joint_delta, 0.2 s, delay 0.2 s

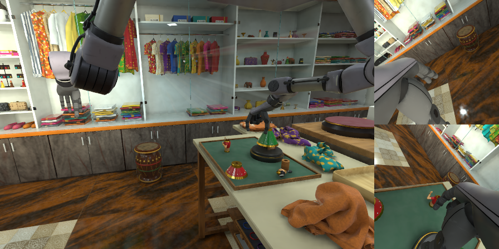R joints -33 17 118 23 -46 -16, 291 -305 175, 2 -1 -100, 94 33 1, 42, tips 15 7 124, 24 85 126, 5 43 74, -11 40 66, -27 38 60. L joints 21 21 81 23 -66 -4, 593 425 290, 0 0 -100, -100 0 0, 96, tips 15 12 123, 26 -105 124, 5 -106 125, -16 -106 122, -40 -102 103. Torso joints 793. Base. Camera -340 363 440, 87 -42 -26, -44 -90 -3

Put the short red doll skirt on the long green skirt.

R549416460628377143499t500501500i500500500m500500500r500500500l500500500 L500500500501500500500 B500500500
